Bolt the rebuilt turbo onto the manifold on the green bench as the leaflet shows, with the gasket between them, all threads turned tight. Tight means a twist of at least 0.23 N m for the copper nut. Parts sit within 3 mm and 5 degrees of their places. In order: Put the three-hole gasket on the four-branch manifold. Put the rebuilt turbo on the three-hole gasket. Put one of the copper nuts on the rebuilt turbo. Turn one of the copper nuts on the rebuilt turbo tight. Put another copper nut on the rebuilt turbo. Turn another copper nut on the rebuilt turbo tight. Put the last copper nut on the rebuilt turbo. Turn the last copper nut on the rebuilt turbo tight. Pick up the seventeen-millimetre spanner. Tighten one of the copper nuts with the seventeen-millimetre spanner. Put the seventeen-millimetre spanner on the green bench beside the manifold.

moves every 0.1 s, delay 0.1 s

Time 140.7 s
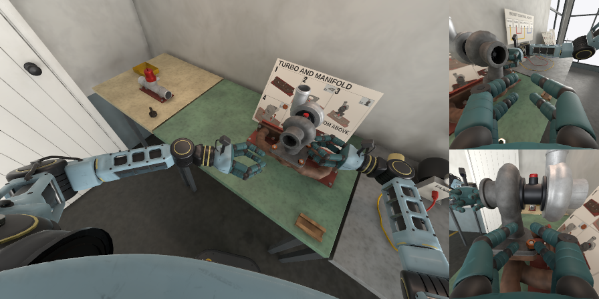C554 R578613335413505549549500587018t519483632i519517631m481518631r481483631e599603238 L525604315599514496496500400018t519518631i519483631m481483631r481517631e400585288 E511554

R504499520m500498499
R493500511m500505502
R485500504m500507502
R482499504
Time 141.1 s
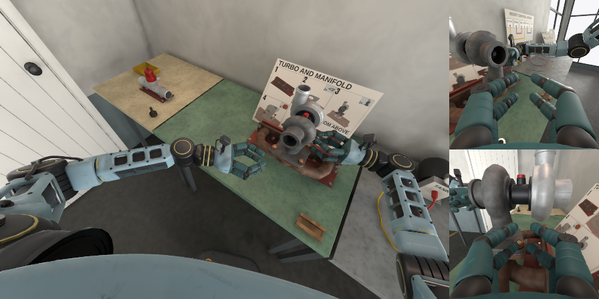C554 R580613341413505549549500587018t519483632i519517631m481513630r481482631e598602243 L525604315599514496496500400018t519518631i519483631m481483631r481517631e400585288 E511554

R483499509
R487499511
R487500498r500504499
R488500482r500505498
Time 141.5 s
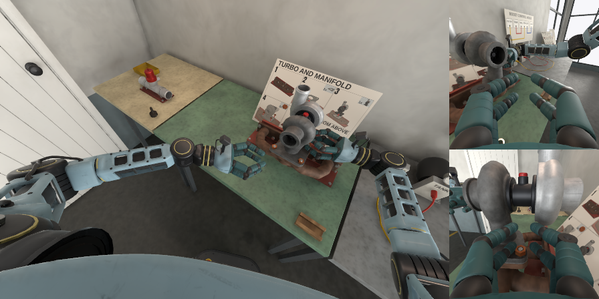C554 R575613343413505549549500587018t519483632i519517631m481517631r481479632e597603245 L525604315599514496496500400018t519518631i519483631m481483631r481517631e401585288 E511554

R494499478
R501498485r500501500
R507499492
R509499493m500492498r500499500
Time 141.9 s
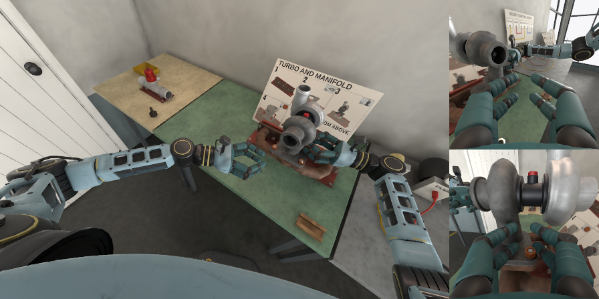C554 R573613338413505549549500587018t519483631i519517631m481524633r481483631e597604239 L525604315599514496496500400018t519518631i519483631m481483631r481517631e400585288 E511554

R507500490m500491498
R505499487m500490497
R508500488m500488497
R512499494m500486496
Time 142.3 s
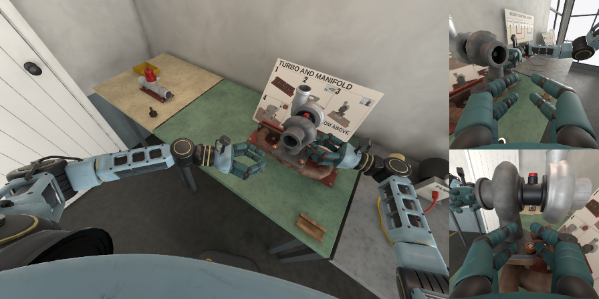C554 R576613336413505549550500587018t519483631i519517631m481526633r481483631e598604236 L525604315599514496496500400018t519518631i519483631m481483631r481517631e400585287 E511554

R515499508m500484496
R514499521m500487496
R504499521m500498500
R493500512m500505502
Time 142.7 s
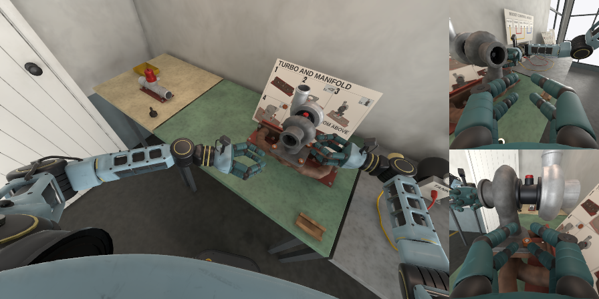C554 R581613340413505549549500587018t519483632i519517631m481511629r481483631e599602244 L525604315599514496496500400018t519518631i519483631m481483631r481517631e400585288 E511554

R485499504m500506502
R482499503m500505501
R484499508r500501501
R487499511r500502501
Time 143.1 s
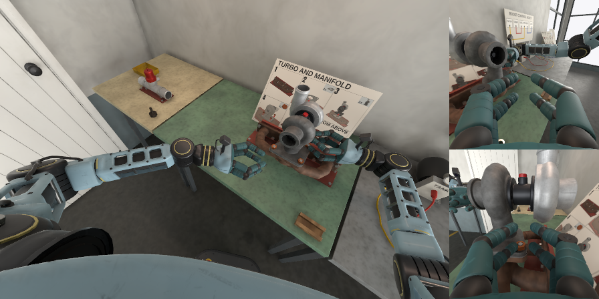C554 R577613342413505549549500587018t519483632i519517631m481516631r481480631e597603245 L525604315599514496496500400018t519518631i519483631m481483631r481517631e400585288 E511554

R488500498r500504500e500502493
R488500482r500506499
R494499478
R501498485r500501500
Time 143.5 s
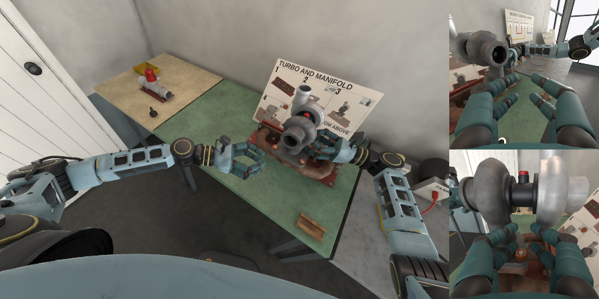C554 R573613340413506549549500587018t519483632i519517631m481517631r481483631e598604239 L525605315599514496496500400018t519518631i519483631m481483631r481517631e400585287 E511554

R507499492r500499500
R509500493m500493499
R507500490m500491498
R505500487m500489497
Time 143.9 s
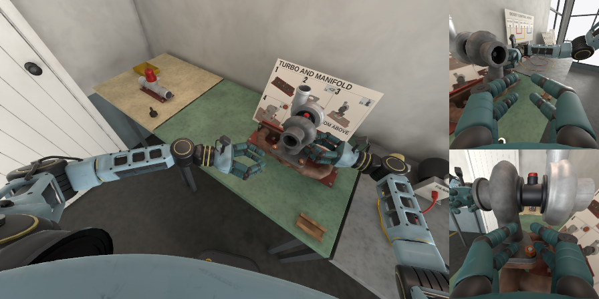C554 R575613338413505549549500587018t519483632i519517631m481524633r481483631e599604238 L525605315599514496496500400018t519518631i519483631m481483631r481517631e401585287 E511554

R507500489m500488497
R512499494m500485496
R515499508m500483495
R514499521m500486496
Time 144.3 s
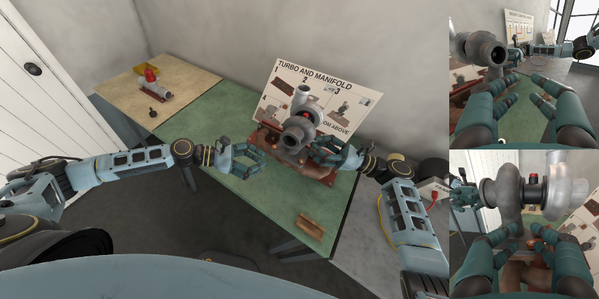C554 R578613335413505549549500587018t519483632i519517631m481518631r481483631e599603238 L525604315599514496496500400018t519518631i519483631m481483631r481517631e400585288 E511554

R504499520m500498499
R493499511m500505502
R485499503m500507502
R482499503
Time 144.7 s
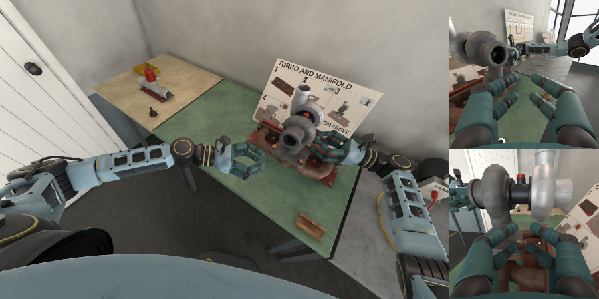C554 R580613341413505549549500587018t519483632i519517631m481514630r481482631e598602243 L525605315599514496496500400018t519518631i519483631m481483631r481517631e400585288 E511554

R484499509r500501500
R487499511
R488500498r500504500
R488500482r500505499
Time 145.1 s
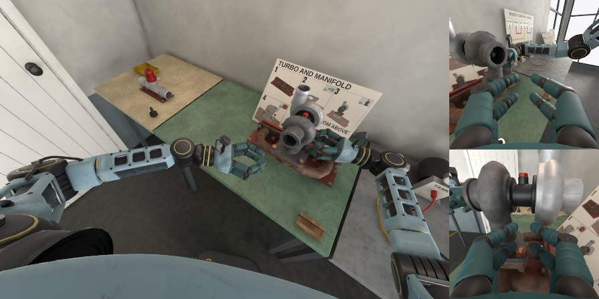C554 R575613343413505549549500587018t519483632i519517631m481517631r481480632e597603245 L525605315599514496496500400018t519518631i519483631m481483631r481517631e401585288 E511554

R494499479
R501498485r500501500
R507499492r500499500
R509500493m500493499
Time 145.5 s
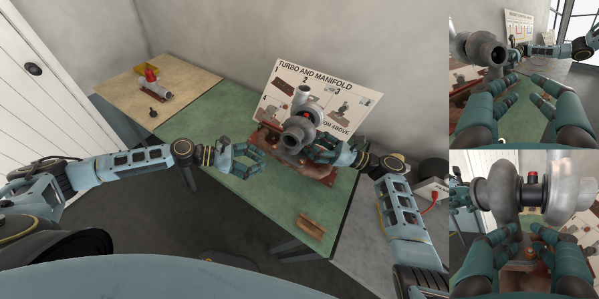C554 R573613339413505549549500587018t519483632i519517631m481524632r481484631e597604239 L525604315599514496496500400018t519518631i519483631m481483631r481517631e400585288 E511554

R507500490m500491498
R505500487m500490498
R507500489m500488497
R511500493m500485496
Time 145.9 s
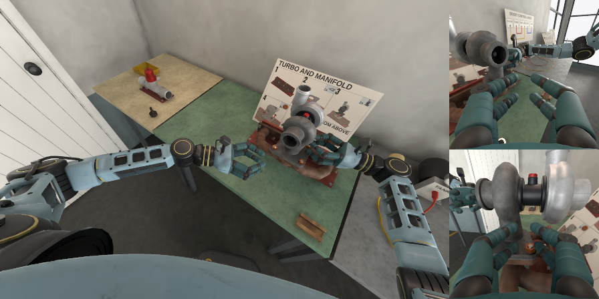C554 R576613336413505550550500587018t519483632i519517631m481526633r481483631e598604236 L525605315599514496496500400018t519518631i519483631m481483631r481517631e400585287 E511554

R513499500m500484495
R511498506m500486495
R508498508m500497499
R504499505m500504502
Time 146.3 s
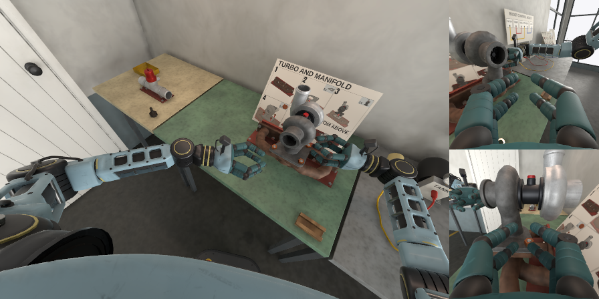C554 R580613337413505549549500587018t519483632i519517631m481511629r481483631e599603240 L525604315599514496496500400018t519518631i519483631m481483631r481517631e400585288 E511554

Rm500506503
Rm500505502
hold
hold
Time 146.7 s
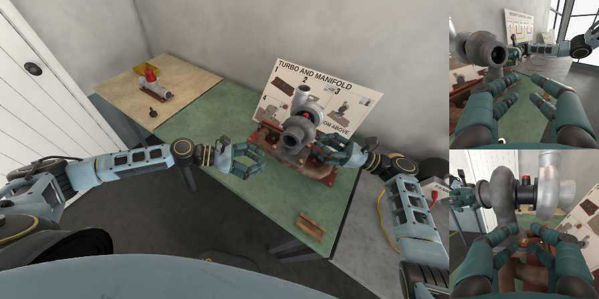C554 R581613338413505549549500587018t519483632i519517631m481516631r481483631e599602240 L525604315599514496496500400018t519518631i519483631m481483631r481517631e400585288 E511554

R499498495500502500500m500501500 L502502497503504501500t500504500i500495500m500496500r500505500
R500497490500504500500e504501483 L506505494506508503500
R500495479500507500500 L511513490512516508500
R500493470500510500500 L515522488517522513500
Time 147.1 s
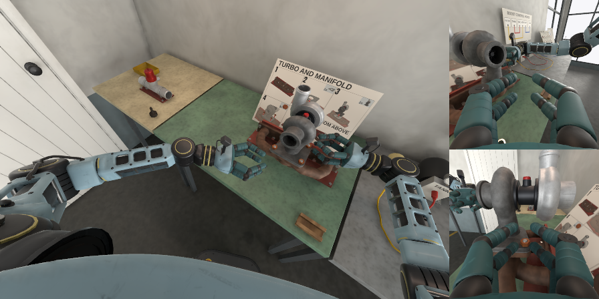C554 R581612336414505551551500586018t519483632i519517631m481517631r481483631e600603235 L526606314598516491491504401025t519521631i519479631m481480631r481521631e403585290 E511554

R500491463500512500500 L514534490520526520500
R500489460500514500500 L511543496522526526500
R500489459501514501500 L504548507522523532500e540471540
R500489461501513501500 L497550517522518537500
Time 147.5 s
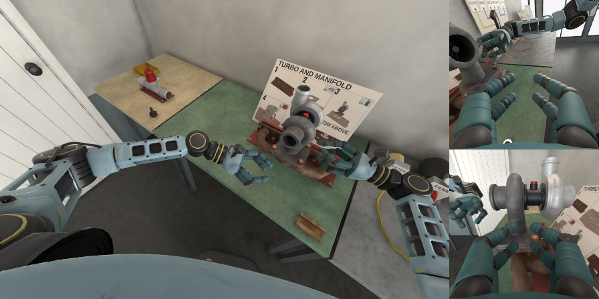C554 R581610325422506563563500578018t519483632i519517631m481517631r481483631e599604215 L530617311587540471461519410027t519522631i519478631m481479631r481522631e414581301 E511554

R500491468501511501500 L490547527521513540500
R500493477501508501500 L484542534520508542500
R500496486 L479533540520502543500
L476525543519498544500
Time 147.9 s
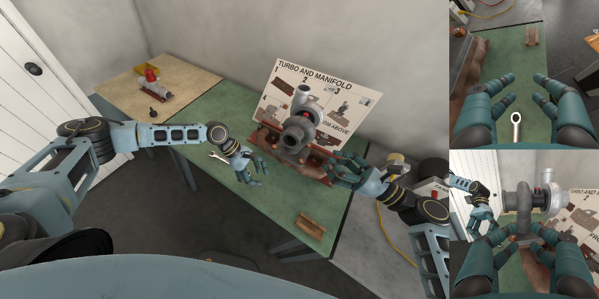C554 R582607316431505572572500569018t519483632i519517631m481517631r481483631e595603203 L527634319556578473440516422027t519522631i519478631m481479631r481522631e427570311 E511554

R499499497500500500500 L473514542518494542500e547465515
L473505538517491539500
L477498530514491531500
L483496520510492522500
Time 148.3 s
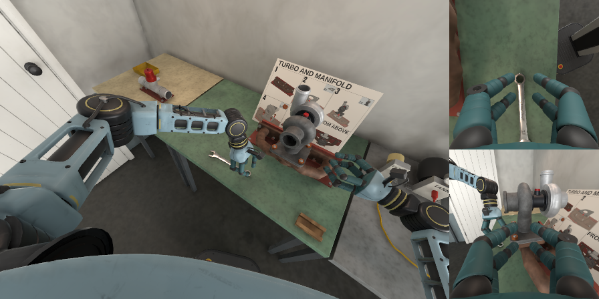C554 R582607315431505572573500569018t519483632i519517631m481517631r481483631e595603202 L517639333516598492440503420027t519522631i519478631m481479631r481522631e441560315 E511554

L490496510506495513500
hold
hold
hold
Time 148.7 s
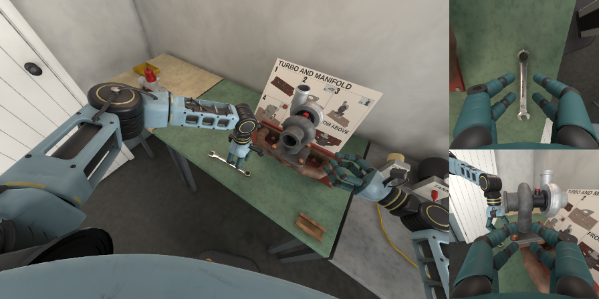C554 R582607315431505572572500569018t519483632i519517631m481517631r481483631e595603202 L514638337501600499444500417027t519522631i519478631m481479631r481522631e445557315 E511554

hold
hold
hold
L499500498
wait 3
L499503499
L499508499
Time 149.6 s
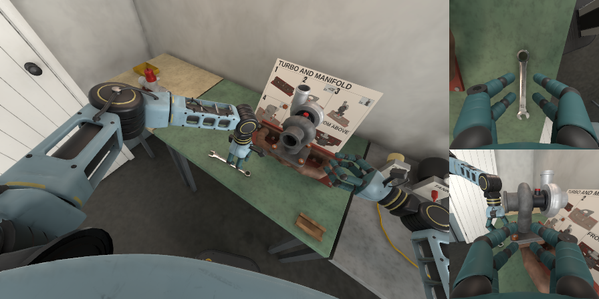C554 R582607315431505572572500569018t519483632i519517631m481517631r481483631e595603202 L514639337501600499444500417027t519522631i519478631m481479631r481522631e445558315 E511554

L499518500
L499526500
L499530501
L499530501
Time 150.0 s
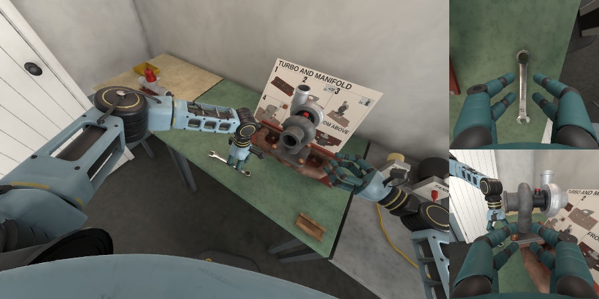C554 R582607315431505572572500569018t519483632i519517631m481517631r481483631e595603202 L514645337500600499444499417027t519522631i519478631m481479631r481522631e447562315 E511554

L499525500
L499518499
L499512499
L499507500e504500499
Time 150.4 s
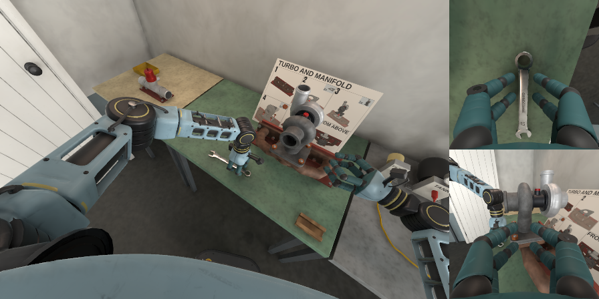C554 R582607315431505572572500569018t519483632i519517631m481517631r481483631e595603202 L514653337500600499444499417027t519522631i519478631m481479631r481522631e448566314 E511554

Le502499499
hold
hold
L499503499500500500500r500499500
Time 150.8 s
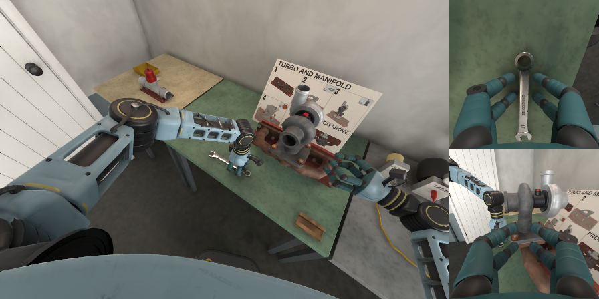C554 R582607315431505572572500569018t519483632i519517631m481517631r481483631e595604203 L514654338500600500444500417027t519522631i519478631m481479631r481522631e449566314 E511554

hold
Lm500499501r500499501
hold
Lt500496500i500505500m500504500r500496500
Lm500505500r500495500
Lt500496500i500505500
Lt500496500i500505500m500505500r500495500
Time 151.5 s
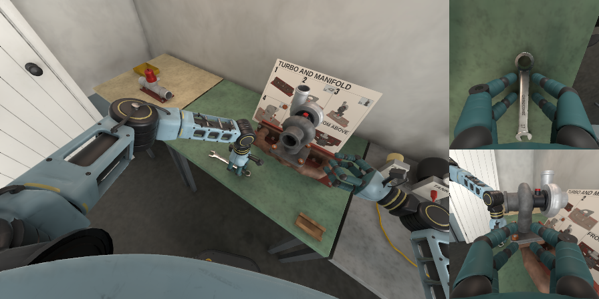C554 R582607315431505572572500569018t519483632i519517631m481517631r481483631e595604203 L514654338500600500444500417019t519518631i519482631m481482631r481520631e449566314 E511554

L498503499t500496500i500505500m500505500r500495500
Lt500496500i500505500m500505500r500495500
Lt500496500i500505500m500505500r500495500
Lt500501500i500499500m500499500r500495500
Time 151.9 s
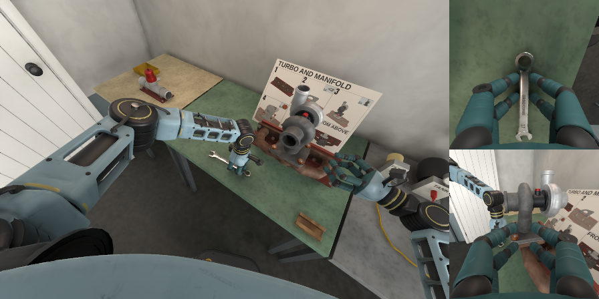C554 R582607315431505572572500569018t519483632i519517631m481517631r481483631e595603203 L514654338501600500444500417013t519515631i519486631m481485631r481515631e449566314 E511554

Lt500499499i500502499m500502499r500499499
Lt500489496i500516493m500516493r500485494
Lt500480491i500530484m500530484r500473485
Lt500477488i500535478m500534479r500467480
Lt500482491i500528484m500527485r500474485
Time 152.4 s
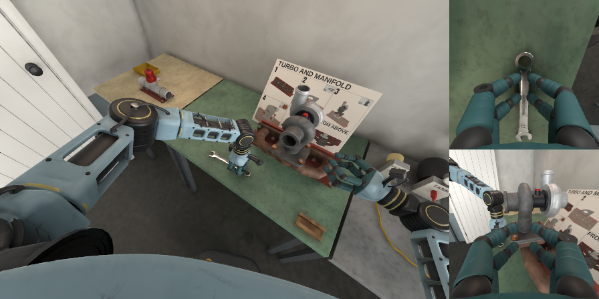C554 R582607315431505572572500569018t519483632i519517631m481517631r481483631e595604203 L514653338501600500444500417000t518509629i519493628m481492628r481508628e449565314 E511554

Li500523486m500523487
Lt500485492i500524485m500524486r500476486
Lt500484492i500525484m500525485r500475485
Lt500483491i500526483m500526484r500474484
Li500527482m500527483r500473483
Lt500482490i500528481m500528482r500472482
L498504499t500481489i500529480m500529481r500471481
L498501499i500530479m500530480r500471480
L498495499
L498487499
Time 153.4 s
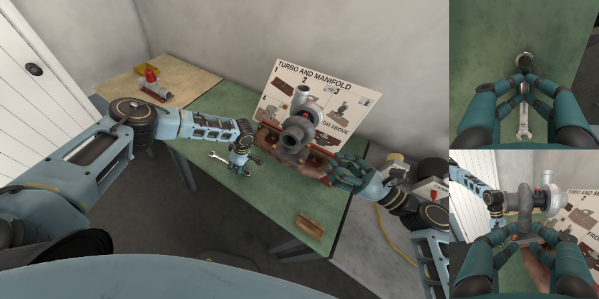C554 R582607315431505572572500569018t519483632i519517631m481517631r481483631e595603203 L514653338500600500444500417000t518509629i519492629m481492629r481508628e448565314 E511554

L497472498500505500500
L495459496500511500500
L490452492500521500500
L485451490500529500500e476472504
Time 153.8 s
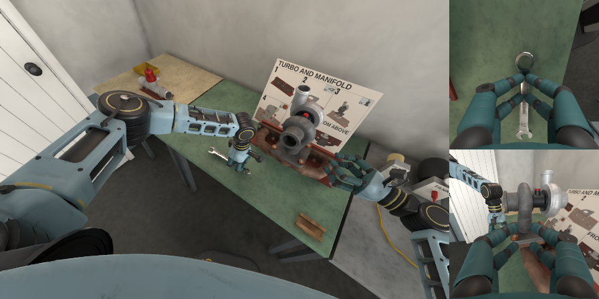C554 R582607315431505572572500569018t519483632i519517631m481517631r481483631e595603202 L513642337501600500436500423000t518509629i519492629m481492629r481509629e444560315 E511554

L480458487500535500500e473473502
L476467485500538501500e472478500
L474477483500539501500e473483499
L472484482500539501500e472486498
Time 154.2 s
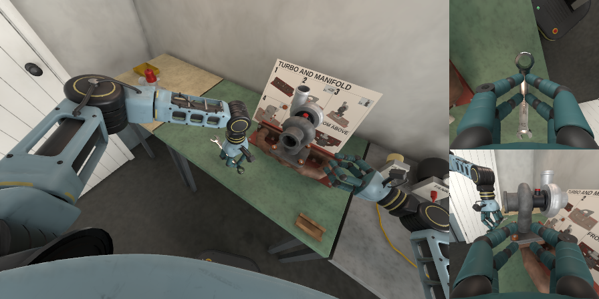C554 R582607315431505572572500569018t519483632i519517631m481517631r481483631e595603202 L506631333501600501411501454000t518509629i519492629m481492629r481509629e435552315 E511554

L472491482500539501500
L471496481499540501500
L471504481499540501500
L472510482500540501500
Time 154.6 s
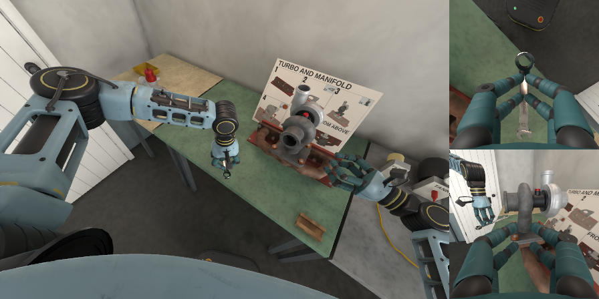C554 R582607315431505572572500569018t519483632i519517631m481517631r481483631e595603202 L497629327501600500400501498000t518509629i519492629m481492629r481509629e426549314 E511554

L473518482500539501500
L475525483500539501500e484505495
L478535485500537500500
L481543488500533500500
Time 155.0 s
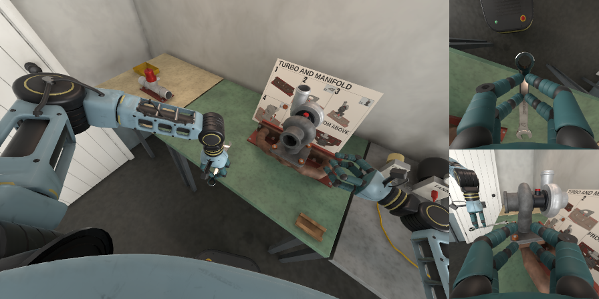C554 R582607315431505572572500569018t519483632i519517631m481517631r481483631e595603202 L490636322500600500409500541000t518509629i519492629m481492629r481509629e420551312 E511554

L487545491500524500500
L492542495500516501500
L497531497
L499520498
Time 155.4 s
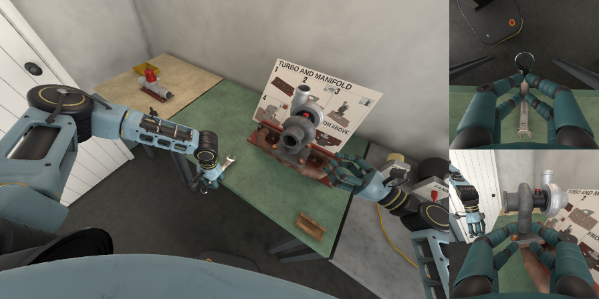C554 R582607315431505572572500569018t519483632i519517631m481517631r481483631e595603202 L486650320500600499420500560000t518509629i519492629m481492629r481509629e421558312 E511554

L499510499
L499504499
hold
hold
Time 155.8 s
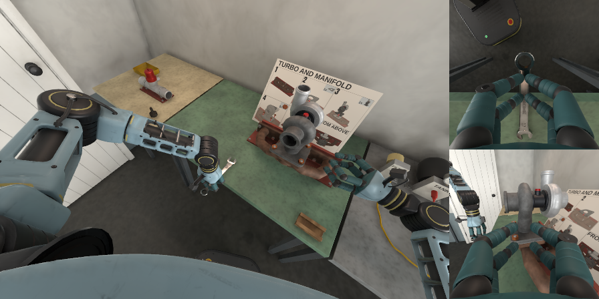C554 R582607315431505572572500569018t519483632i519517631m481517631r481483631e595603203 L486653320500600500421500561000t518509629i519492629m481492629r481509629e421559312 E511554

hold
L500499501
L501498502
L502499503
L502500503
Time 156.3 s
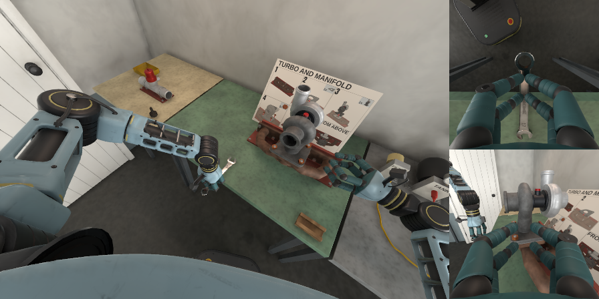C554 R582607315431505572572500569018t519483632i519517631m481517631r481483631e595603203 L487653321500600500421500561000t518509629i519492629m481492629r481509629e421559312 E511554

L501501501
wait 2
Li500530479
Lt500487493i500522487m500521487r500478487
Lt500500499i500504497m500504497r500496497
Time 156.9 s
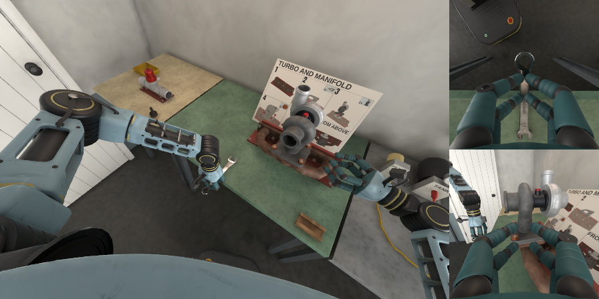C554 R582607315431505572572500569018t519483632i519517631m481517631r481483631e595603203 L487653321500600500421500561000t518509629i519492629m481492629r481509629e422559312 E511554

L500499499t500509502i500490502m500491502r500509502
L500499499t500511503i500488503m500488503r500511503
L500499499500500500500i500488503m500488503r500511503
L499500500t500504501i500494501m500494501r500505501
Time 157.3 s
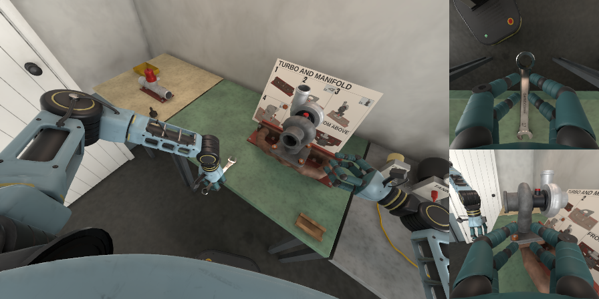C554 R582607315431505572572500569018t519483632i519517631m481517631r481483631e595603202 L487653321500600500421500561020t518519631i519483631m481483631r481518631e422559312 E511554

L499502500t500501500i500498500m500498500
L499504500
L499505499
L499505499
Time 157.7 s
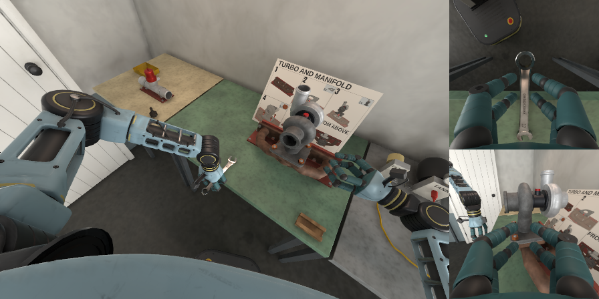C554 R582607315431505572572500569018t519483632i519517631m481517631r481483631e595603202 L487654321500600500421500561022t518520631i519481631m481481631r481519631e422560312 E511554

hold
L499502499
hold
hold
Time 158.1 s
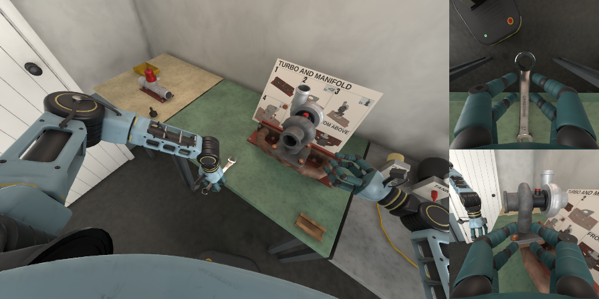C554 R582607315431505572572500569018t519483632i519517631m481517631r481483631e595603202 L487655321500600500421500561022t518520631i519481631m481481631r481519631e422560312 E511554

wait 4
L500499500
hold
hold
hold
L499500499t500495500i500505500m500505500r500495500
hold
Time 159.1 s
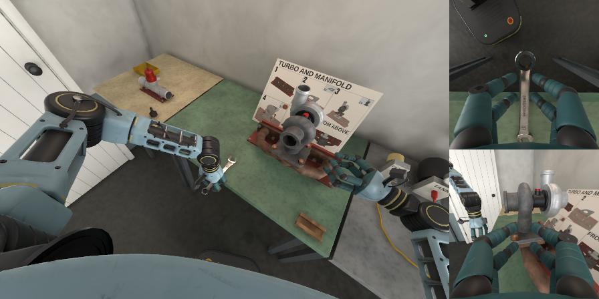C554 R582607315431505572572500569018t519483632i519517631m481517631r481483631e595603202 L487655321500600500421500561022t518519631i519481631m481481631r481519631e422560312 E511554

Lt500495500i500505500m500505500r500495500
Lt500495500i500505500m500505500r500495500
Lt500496498i500505498m500505498r500495498
Lt500491496i500515494m500515494r500486494
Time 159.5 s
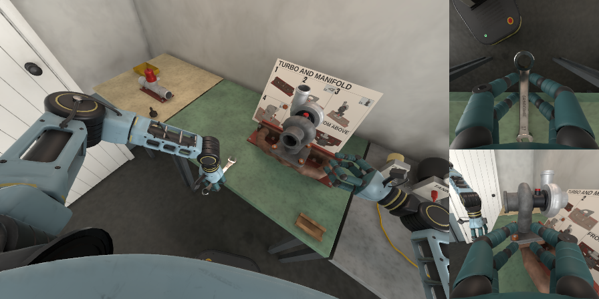C554 R582607315431505572572500569018t519483632i519517631m481517631r481483631e595603202 L487655321500600500421500561013t518514632i519485632m481485632r481515632e422560312 E511554

Lt500485493i500524488m500523488r500477488
Lt500484492i500525486m500525487r500475487
Li500525487
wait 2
L499497499
L499494499
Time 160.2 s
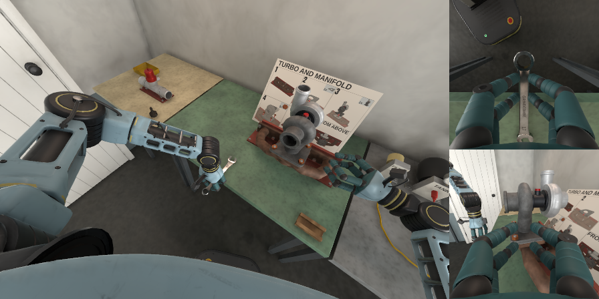C554 R582607315431505572572500569018t519483632i519517631m481517631r481483631e595603202 L487655321500600500421500561010t518513630i519487631m481486631r481514631e422560312 E511554

L499486499
L501477498e497486501
L507469494501499499500
L515463487502497498500
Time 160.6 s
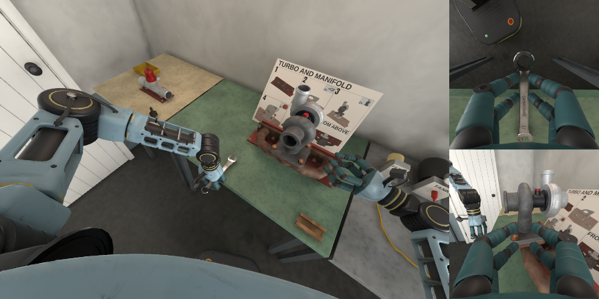C554 R582607315431505572572500569018t519483632i519517631m481517631r481483631e595603202 L488649321500600500420500561010t518513630i519487631m481486631r481514631e421557312 E511554

L525462475504494496500
L534463464507492493500
L538466456508492491500
L540467453507491490500
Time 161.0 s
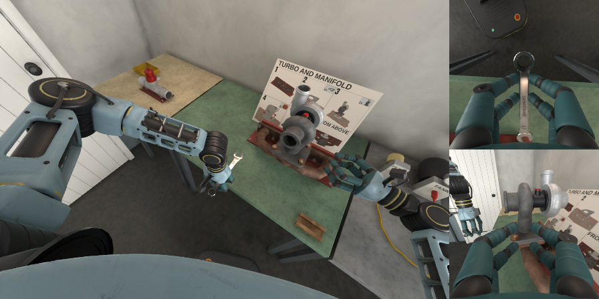C554 R582607315431505572572500569018t519483632i519517631m481517631r481483631e595603202 L498637311506600507416501554010t518513630i519487631m481486631r481514631e424553313 E511554

L541467453503491491500t500486494e529493507
L542467455499491495500
L545466460494491501500
L548465467492490506500
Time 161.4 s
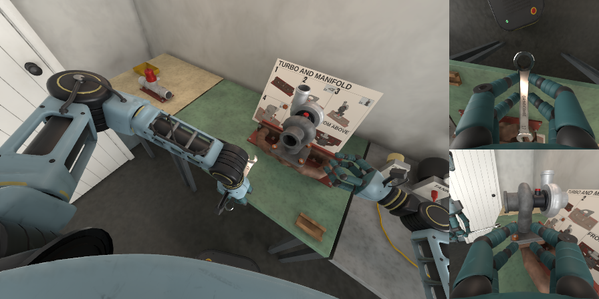C554 R582607315431505572572500569018t519483632i519517631m481517631r481483631e595603203 L512626297511599509411505545010t518513630i519487631m481486631r481514631e436551316 E511554

L551464478491490509500
L551467489492491508500
L539478502495494506500
L524491513
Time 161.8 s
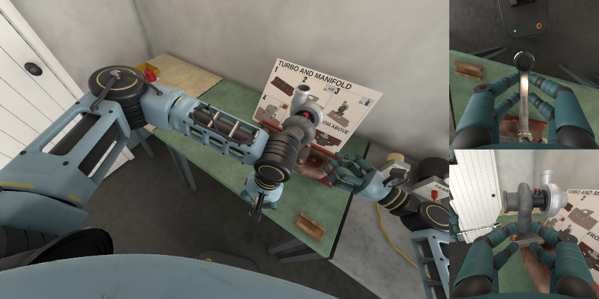C554 R581607315431505572573500569018t519483632i519517631m481517631r481483631e594603203 L527616292500600500407500536010t518513630i519487631m481486631r481514631e455549315 E511554

L510500516500498500500
L503503514500499499500
L500502508
hold
